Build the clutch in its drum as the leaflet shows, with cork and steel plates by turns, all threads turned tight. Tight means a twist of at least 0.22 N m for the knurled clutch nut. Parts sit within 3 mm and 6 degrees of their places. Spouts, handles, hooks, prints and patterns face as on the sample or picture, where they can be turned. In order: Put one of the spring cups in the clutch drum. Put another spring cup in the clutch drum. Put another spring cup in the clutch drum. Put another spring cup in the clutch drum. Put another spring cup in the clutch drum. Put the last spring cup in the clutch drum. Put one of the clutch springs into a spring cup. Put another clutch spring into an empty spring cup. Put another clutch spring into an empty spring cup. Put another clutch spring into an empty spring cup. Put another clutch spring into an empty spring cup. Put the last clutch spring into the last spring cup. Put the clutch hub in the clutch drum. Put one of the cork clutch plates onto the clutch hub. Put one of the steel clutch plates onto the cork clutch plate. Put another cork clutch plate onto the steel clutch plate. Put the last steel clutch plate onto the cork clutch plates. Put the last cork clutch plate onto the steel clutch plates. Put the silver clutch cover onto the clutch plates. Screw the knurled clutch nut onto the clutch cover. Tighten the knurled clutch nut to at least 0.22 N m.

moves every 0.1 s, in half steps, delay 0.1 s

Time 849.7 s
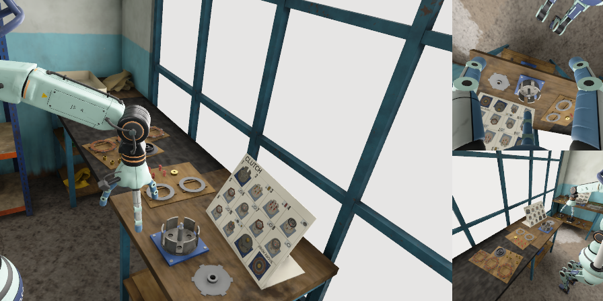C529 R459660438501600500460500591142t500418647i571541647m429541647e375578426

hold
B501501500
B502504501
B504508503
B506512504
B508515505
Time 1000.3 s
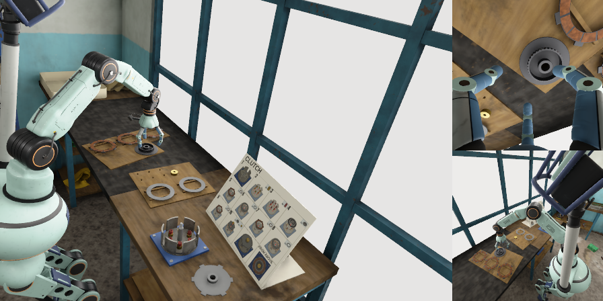C529 R430717641500600499553501585093t500445647i548528647m453527647e395613575

R492524527
R497516510
hold
R500500500500498500500
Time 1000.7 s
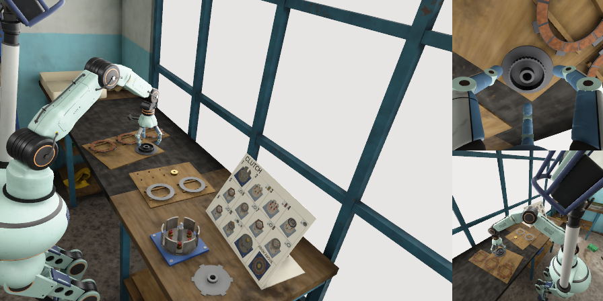C529 R428721647500600500553500585093t500445647i548528647m453527647e395616578

hold
hold
hold
hold
R498520499
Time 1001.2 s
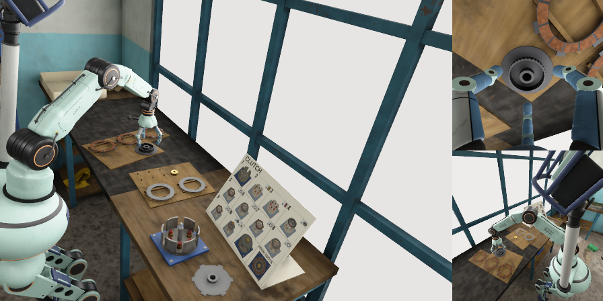C529 R428721647500600500552500585093t500445647i548528647m453527647e395616578

R498538499
R500542500
R500534500
R500520500
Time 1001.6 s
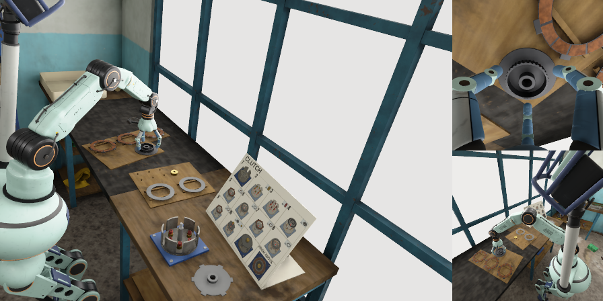C529 R428728646500600500552500585093t500445647i548528647m453527647e396620580

hold
hold
Rt500505500i495497500m505497500
Ri491495500m509495500
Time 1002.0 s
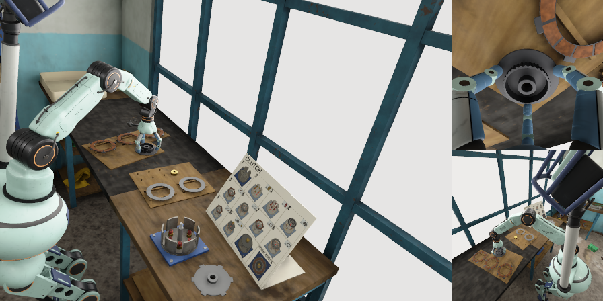C529 R428729647500600500552500585093t500445647i548528647m453527647e396620580

Rt500505500m504498500
Rt500505500i496498500m504498500
Rt500505500i498498500m503498500
Rt500501500i499499500m501499500
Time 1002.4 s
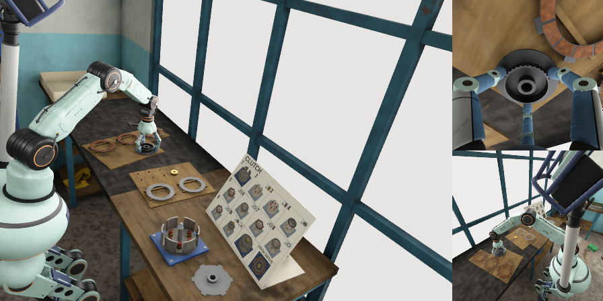C529 R428729646500600500552500585078t500452647i540523647m459524647e396620580

Rt500509498i487492497m513492497
Rt500519496i475486493m525486493
Rt500523494i472484490m529483490
Rt500518496i477487493m524486493
Rt500514498i482490496m518489496
Rt500511499i485492497m515491497
Rt500508499i488493498m512493498
Rt500507499i490494498m510494498
R501496498i491495498
R502480496m509494498
R504460488t500508499i490495498m510494498
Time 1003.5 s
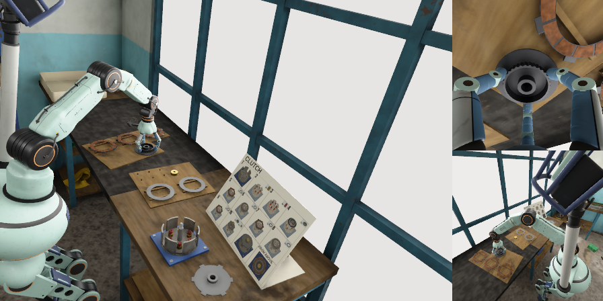C529 R428728646500600500552500585075t500453646i538522646m461523646e396620579

R515454460501502498500i489494498m511493498
R529458429500504500500t500509499
R537468411500506500500
R538478405500506500500
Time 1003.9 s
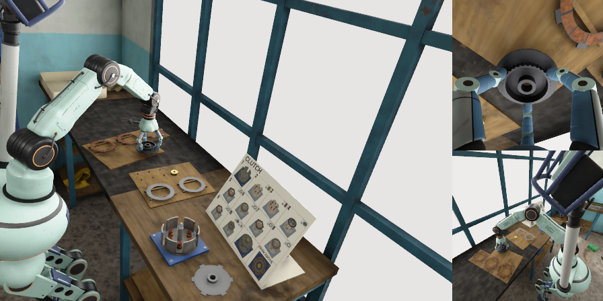C529 R433720633500600500554500584075t500453646i538522646m460522646e397609570

R537482402500506500500
R539484403499506502500
R540484401497506501500
R540484401498508499500
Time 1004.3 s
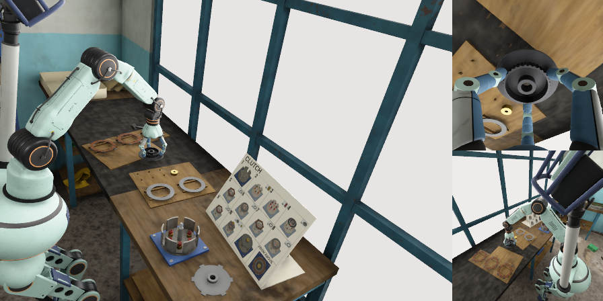C529 R441717614500600501558500582075t500453646i538522646m460522646e399602560

R539482403498508499500
R537482402497508501500
R539484403500508500500
R538484405500508500500
